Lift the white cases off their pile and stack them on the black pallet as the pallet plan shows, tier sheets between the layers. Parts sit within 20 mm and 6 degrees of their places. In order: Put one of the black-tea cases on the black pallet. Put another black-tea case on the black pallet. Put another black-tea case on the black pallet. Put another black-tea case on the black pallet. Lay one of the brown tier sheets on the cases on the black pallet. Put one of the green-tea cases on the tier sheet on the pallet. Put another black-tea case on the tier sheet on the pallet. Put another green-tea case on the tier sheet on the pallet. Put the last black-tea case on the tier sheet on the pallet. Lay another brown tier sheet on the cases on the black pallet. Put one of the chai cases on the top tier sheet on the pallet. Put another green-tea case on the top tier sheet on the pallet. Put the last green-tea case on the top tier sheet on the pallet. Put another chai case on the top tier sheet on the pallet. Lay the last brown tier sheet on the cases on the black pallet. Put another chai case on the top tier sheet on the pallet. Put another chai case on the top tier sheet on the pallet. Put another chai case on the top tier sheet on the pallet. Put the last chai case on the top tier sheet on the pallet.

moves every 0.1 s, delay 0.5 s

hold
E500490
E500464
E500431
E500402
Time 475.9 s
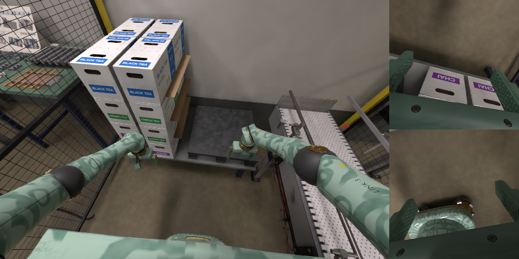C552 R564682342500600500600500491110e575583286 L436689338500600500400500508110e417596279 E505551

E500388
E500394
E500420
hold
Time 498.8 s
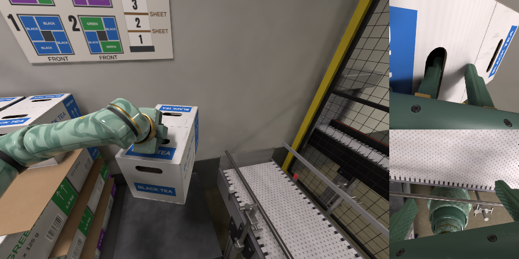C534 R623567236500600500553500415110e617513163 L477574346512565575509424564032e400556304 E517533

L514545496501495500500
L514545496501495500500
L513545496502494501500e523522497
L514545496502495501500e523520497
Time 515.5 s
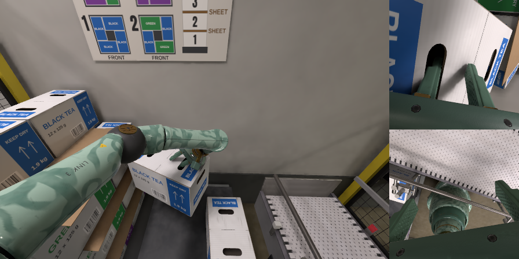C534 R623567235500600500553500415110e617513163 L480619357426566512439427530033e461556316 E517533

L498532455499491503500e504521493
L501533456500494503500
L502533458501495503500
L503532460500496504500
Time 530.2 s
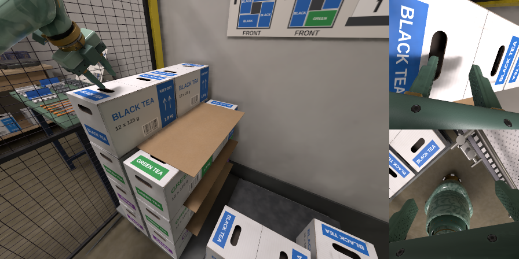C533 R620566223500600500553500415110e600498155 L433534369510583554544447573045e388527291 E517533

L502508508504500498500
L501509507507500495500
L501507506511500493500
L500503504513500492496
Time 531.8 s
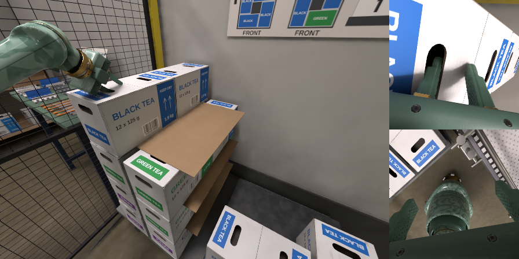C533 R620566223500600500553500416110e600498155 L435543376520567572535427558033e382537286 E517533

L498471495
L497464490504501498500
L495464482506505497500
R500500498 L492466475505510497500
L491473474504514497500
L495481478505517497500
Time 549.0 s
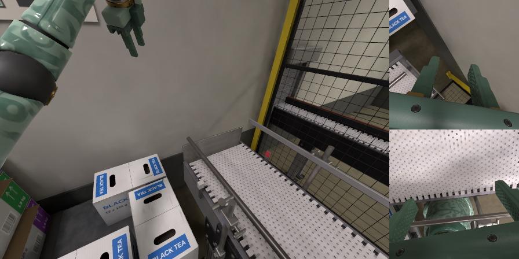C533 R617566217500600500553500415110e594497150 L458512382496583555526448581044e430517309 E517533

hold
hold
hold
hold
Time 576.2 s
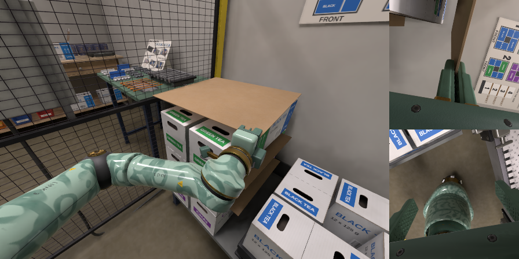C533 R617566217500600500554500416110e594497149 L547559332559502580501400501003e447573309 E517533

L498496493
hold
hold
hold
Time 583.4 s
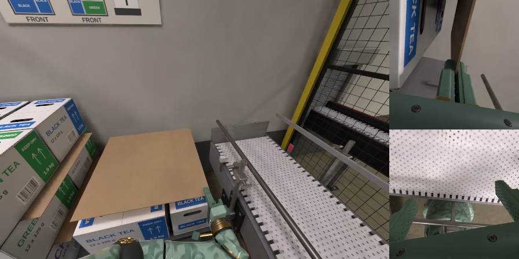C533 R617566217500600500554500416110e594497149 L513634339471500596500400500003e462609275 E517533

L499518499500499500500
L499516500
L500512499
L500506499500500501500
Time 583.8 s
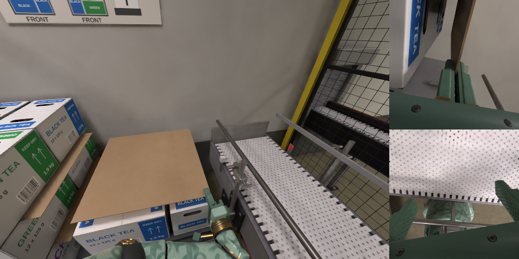C533 R617566217500600500554500416110e594497149 L514635339471500596500400500003e463609275 E517533

hold
hold
L500493500500500500517
L500488500500500500537
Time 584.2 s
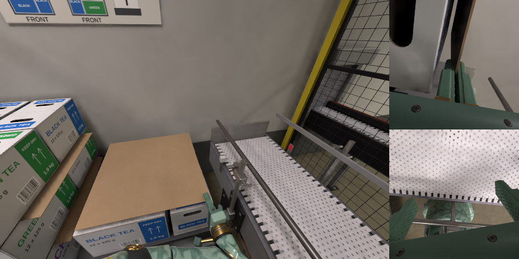C533 R617566217500600500554500416110e594497149 L513643339469501595499400500003e467609272 E517533

L499489500
L499496500499500500500
L499497501495500498500
L499499501491500496500e491498507
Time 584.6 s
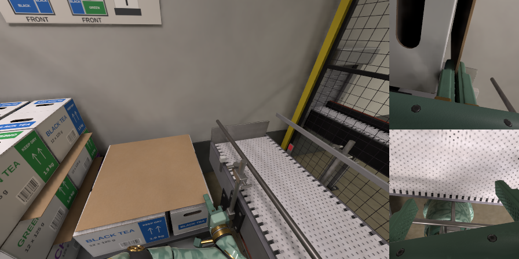C533 R617566217500600500554500416110e594497149 L513644339469501595499400501003e468609271 E517533

L498501502486500495500
L499502502483500495500
L499502501482500495500
L500502500482500494500
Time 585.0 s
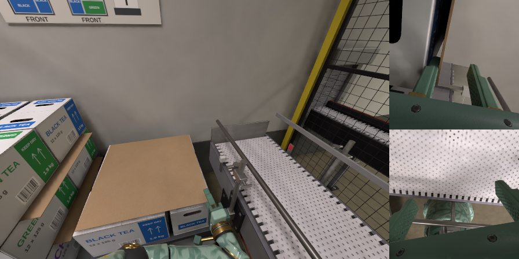C533 R617566217500600500554500416110e594497149 L513640339469503595498400503040e465610273 E517533

L500501500482499494500
L501501497483500494500
L504501488486500495500
L506499478490500497500e503505490
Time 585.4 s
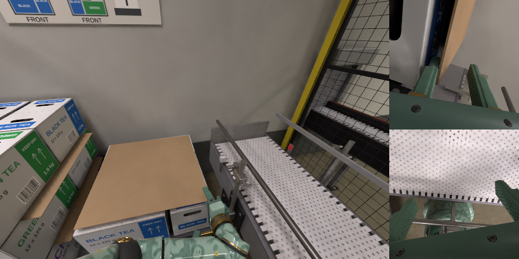C533 R617566217500600500553500416110e594497149 L513641340470523593492403521040e461610276 E517533

L509490471495499499500e507507485
L509479471
L502468478499503500500
L493460488497507500500
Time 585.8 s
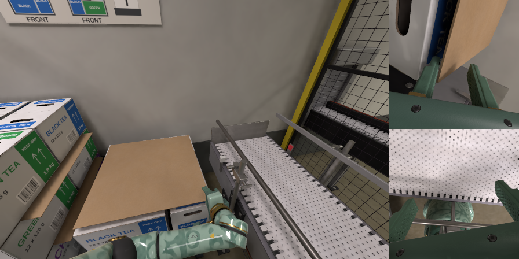C533 R617566217500600500554500416110e594497149 L513642339474551582483414548040e458610277 E517533

L482459500495511501500
L475461507493514502500e472498512
L472463511493516502500
L471465512493517502500
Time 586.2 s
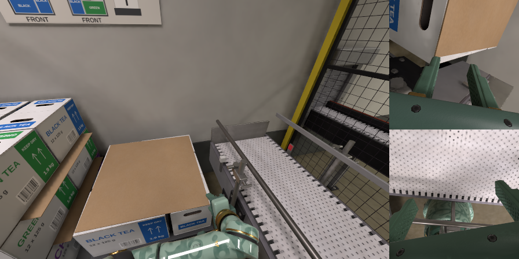C533 R617566217500600500554500416110e594497149 L517636327475558578482418555040e460612271 E517533

L470467512492517502500
L471468512492516501500
L471468511493516501500e484493512
L471469511493517501503e489493512
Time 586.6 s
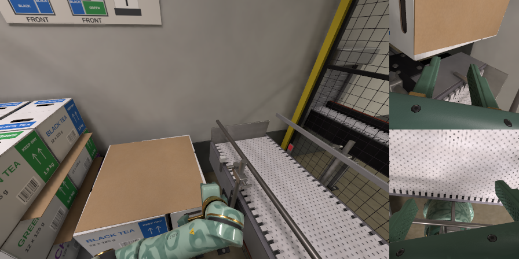C533 R618566217500600500553500416110e594497149 L509619328489564576493423564040e453614271 E517533

L471469511492517502500e495491514
L472469511492517502500e482480525
L474471510492516501500e459465535
L475473509492515501500e449458534
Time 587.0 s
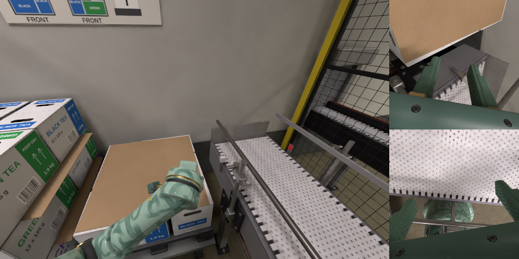C533 R617566217500600500554500416110e594497150 L497605333506573568512431572040e442612276 E517533

L480480508493513501500e459464523
L487488507494510500500e474476512
L494495504497506500500e487488505
Le496496501
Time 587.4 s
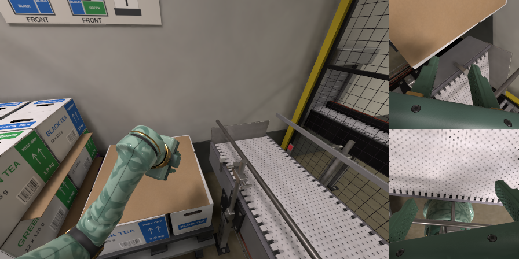C533 R617566217500600500554500416110e594497149 L485592337521580557532440573043e436606284 E517533

hold
hold
hold
L500499500
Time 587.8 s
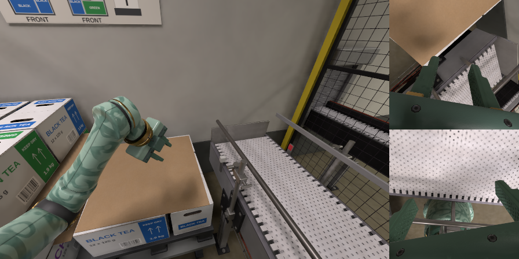C533 R617566217500600500554500416110e594497149 L478585341529585545546447572043e419592294 E517533

R500497499 L500497500e491490502
R500491498e501493497 L500490499e474468503
R499483498501500500500e503485496 L499481498e466450501
R499477498e504479495 L499473498e470443498
R499473498e504477496 L499470499501500499500e477443498
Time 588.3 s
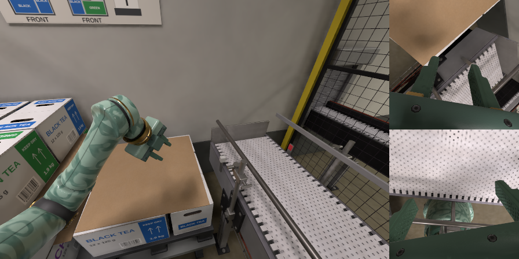C533 R617566217500600500554500416110e594497149 L477585341529585544546447571043e418591294 E517533

R500476500e505478497 L500475500e485454496
R500478500e506479498 L500478499e491463495
R500479500e506479498 L500479499e493466494
R500480500e506479498 L499480500e494467494
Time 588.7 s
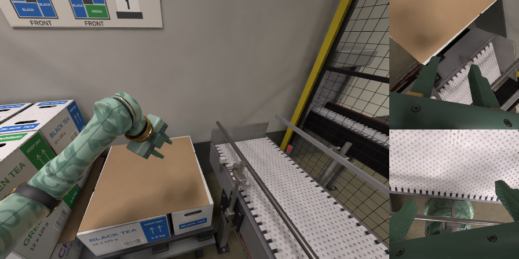C533 R618565219500600501553501416110e595499151 L478584343528585545546447571043e410584298 E517533

R500480500e507480499 L500481500e495468495
R500481501e507480500 L500483500499500500500e496469495
R500486501e509481501 L500488501e496472493
R500495501499500500500 Le497482496
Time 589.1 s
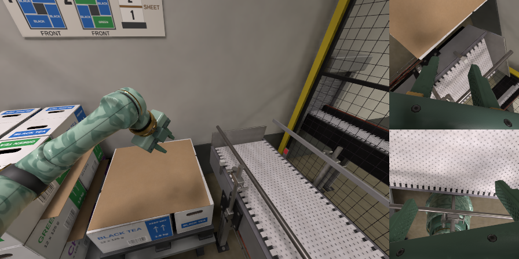C533 R620564223500600501554501416110e599499155 L480582348529584545546446571043e405573301 E517533

hold
L500501500
hold
hold
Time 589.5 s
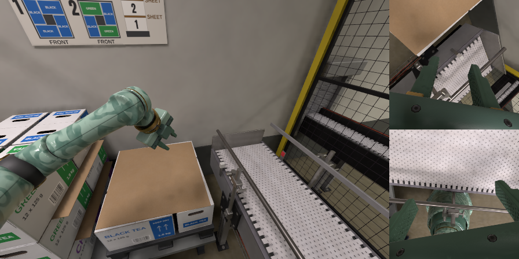C533 R621566229500600501553501416110e603499159 L481584353529585545546447572043e404568304 E517533

hold
B501501505
B502504516
B503507528
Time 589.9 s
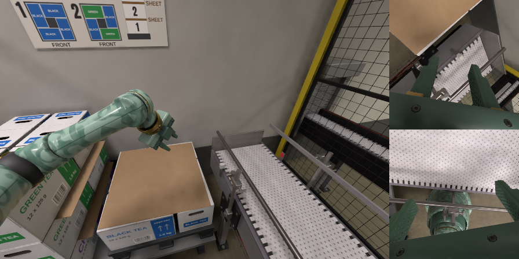C533 R621567230500600500553500415110e605498161 L481586354529585544546447572043e403566303 E517533

B505509539
B507512549
B507514558
B508516566
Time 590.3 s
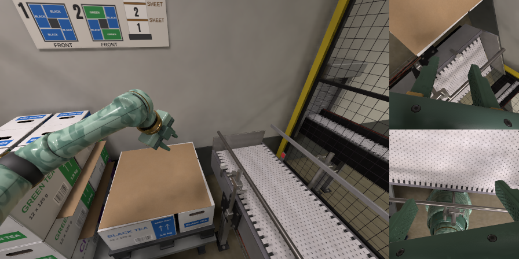C533 R621567230500600500553500416110e604498160 L481586354529585545546447572043e404566304 E517533

B509518572
B509519576
B509520579
B510520580
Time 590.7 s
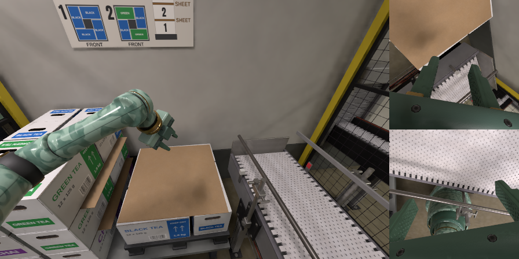C533 R621567230499600500554500416110e604498158 L481586354529585545546447572043e406566305 E517533

B510519579
B509518576
B508518571
B508516565
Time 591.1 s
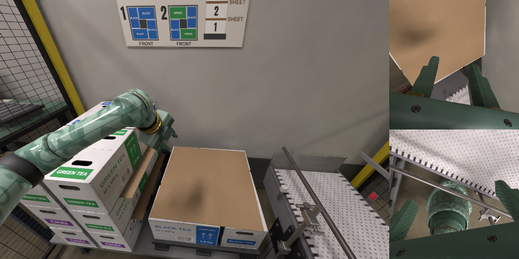C533 R621567230500600500554500416110e605498161 L481586354529585544546447572043e403566303 E517533

B507514557
B506512547
B505509537
B504506526
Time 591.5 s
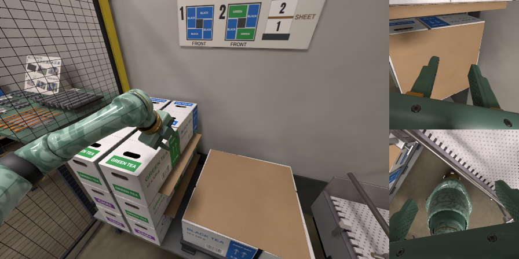C533 R621567230500600500554500416110e605498157 L481586354529585544546447572043e407566305 E517533

B502503514
hold
hold
hold
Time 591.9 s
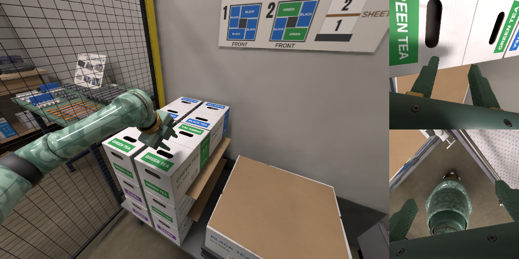C533 R621567230500600500554500416110e605498159 L481586354529585544545447572043e405566304 E517533

hold
L501508506
L502515511
L504519512500499500500
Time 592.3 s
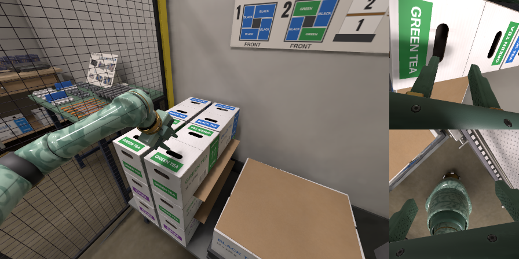C533 R621567230500600500554500416110e605498161 L481586354529585544546447572043e403566303 E517533

L505518510
L503511506
hold
hold
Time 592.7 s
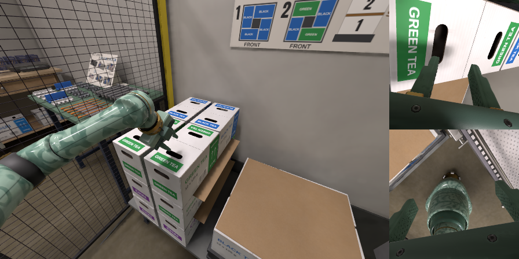C533 R621567230500600500553500416110e605498161 L482587355529585544546447571043e404566303 E517533

hold
hold
hold
L499500500
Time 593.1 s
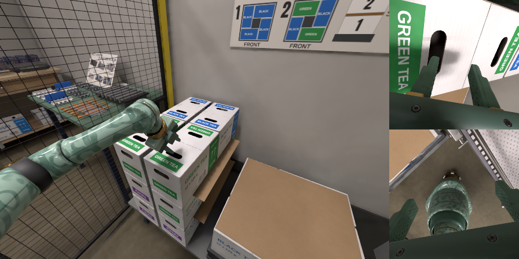C533 R621567230500600500554500416110e605498161 L483594359528585544545447572043e406570303 E517533

hold
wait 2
L501504502
L503509504
L504511505
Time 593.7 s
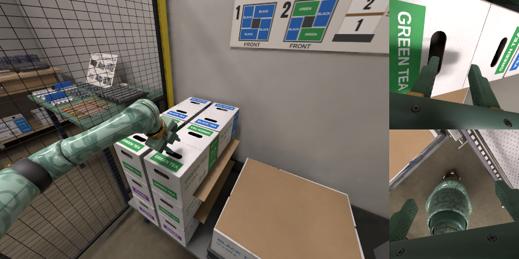C533 R621567230500600500553500416110e605498161 L483594359528585545545447572043e406570303 E517533

L503511505
L504510505
L504509506
L505508507
L505508507501500500500
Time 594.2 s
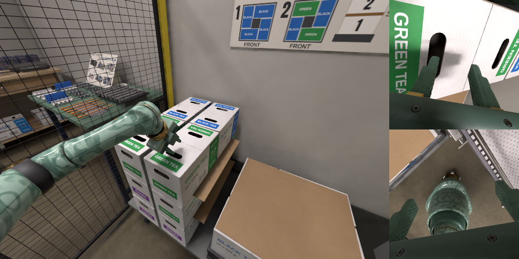C533 R621567230500600500554500416110e605498161 L484597360528585545545447572043e407571303 E517533

L504508506504500498500
L503509507508500495500
L503507506511500493500
L502503504513500492496
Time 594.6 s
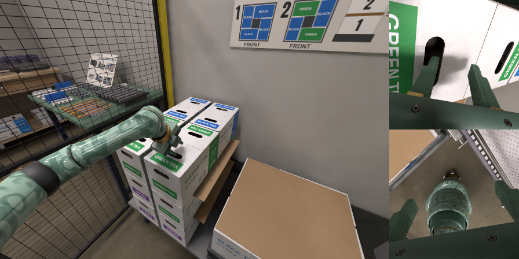C533 R621567230500600500554500416110e605498161 L486601363528585545545447572043e409574304 E517533

L501499502513500492500
L500497500510500493500
L500498500506500496496
hold
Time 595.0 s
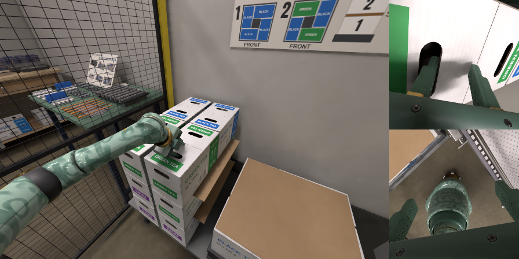C533 R621567230500600500553500416110e605498161 L487605366532580551542440568043e410577302 E517533

L501498501503500499496
hold
L501497501503500498496
hold
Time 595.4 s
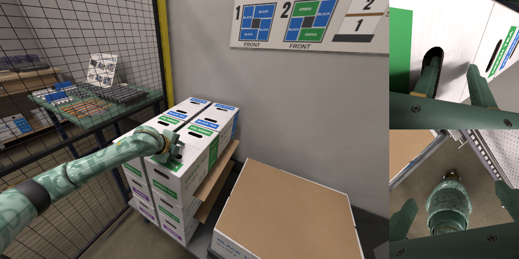C533 R621567230500600500553500416110e605498161 L488605367539568562536427558035e405582297 E517533

L501497501503500498496
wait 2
L501490501
L500483500
L499474498
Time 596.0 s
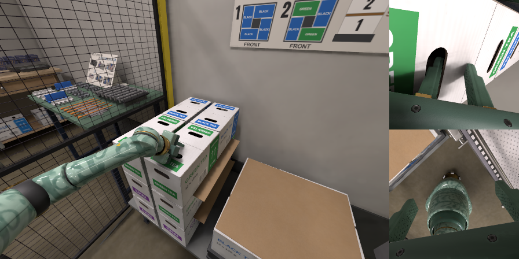C533 R621567230500600500554500416110e605498161 L488606366539568562536427558031e405582296 E517533

L497466493
L498462486506502497500
L499459478506505497500
L506462472504511496500
L513467471504515496500
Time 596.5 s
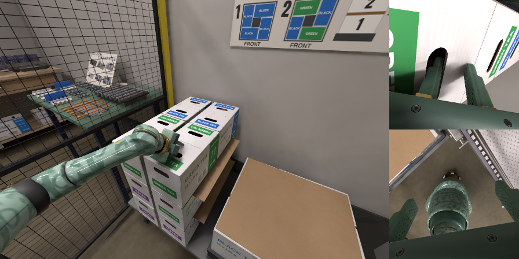C534 R621567230500600500554500416110e605498160 L487604366538570560537428559031e405581296 E517533

L519474472505517496500
L520478475505516497500
L522481477504515497500
L522483478504514496500
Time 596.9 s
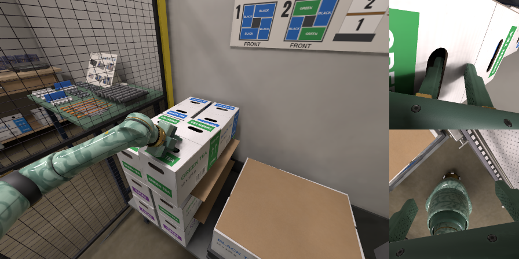C534 R621567230500600500553500416110e605498160 L486593360540570559540429558031e402576298 E517533

L518487482504511496500
L511490488503508496500
L504492494
hold
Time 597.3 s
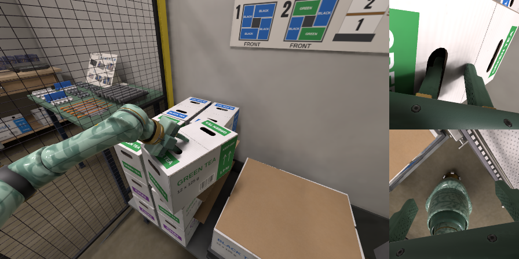C534 R621567230500600500554500416110e605498160 L494584348556570545553428545031e400572298 E517533

hold
L500494498503501496500
hold
hold
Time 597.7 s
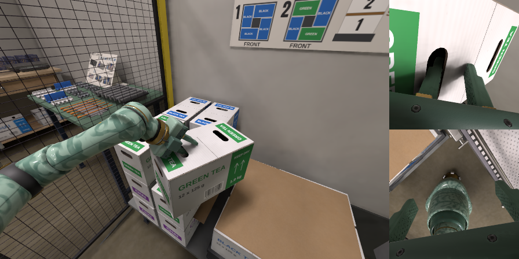C534 R621567230500600500554500416110e605498160 L501582342563569536559427535031e402571300 E517533

L499493498502499496500
hold
L500493498503500495500 B501500499
B505500494
